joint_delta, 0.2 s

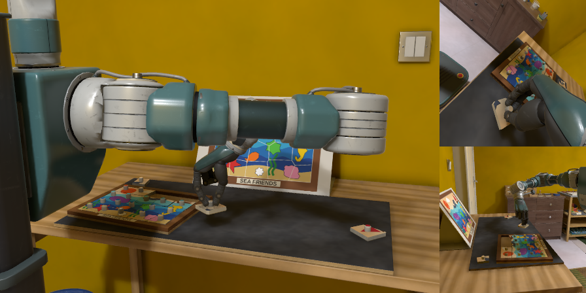R joints 80 73 -89 119 113 -61 -57, 389 -171 74, -1 -1 -100, -7 100 -1, 6, tips 15 36 125, 24 57 125, 6 57 126, -10 40 59, -21 40 53. Torso joints 607. Base. Camera -539 -505 432, 92 31 -23, 31 -95 -2

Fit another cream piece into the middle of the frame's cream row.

R517366494422512474478494t501512497i499496499m500495498r500501499l500501498 B500500500
